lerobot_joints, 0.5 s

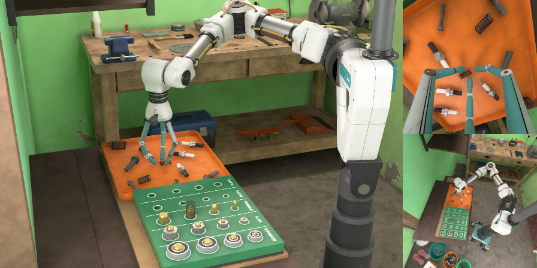R joints 105 43 -116 108 94 -71 98, 573 -197 37, 0 0 -100, 82 -58 0, 29, tips 0 -21 200, 18 10 200, -18 10 199. Torso joints 358. Base. Camera 401 1334 825, 3 -91 -41, -100 -3 -1
{"j1.pos": 105.2, "j2.pos": 43.3, "j3.pos": -115.9, "j4.pos": 108.5, "j5.pos": 93.8, "j6.pos": -71.4, "j7.pos": 97.5, "grip.pos": 16, "thumb_x.pos": 0.0, "thumb_y.pos": -20.8, "thumb_z.pos": 199.5, "index_x.pos": 17.6, "index_y.pos": 10.2, "index_z.pos": 199.5, "middle_x.pos": -18.1, "middle_y.pos": 10.3, "middle_z.pos": 199.3, "t1.pos": 358.2, "forward.pos": 0.0, "left.pos": 0.0, "turn_left.pos": 0.0}

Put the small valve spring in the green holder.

{"j1.pos": 104.3, "j2.pos": 43.2, "j3.pos": -116.2, "j4.pos": 108.3, "j5.pos": 92.8, "j6.pos": -70.7, "j7.pos": 97.7, "grip.pos": 12, "thumb_x.pos": 0.0, "thumb_y.pos": -15.3, "thumb_z.pos": 199.5, "index_x.pos": 13.0, "index_y.pos": 7.5, "index_z.pos": 199.4, "middle_x.pos": -13.6, "middle_y.pos": 7.8, "middle_z.pos": 199.3, "t1.pos": 358.2, "forward.pos": 0.0, "left.pos": 0.0, "turn_left.pos": 0.0}
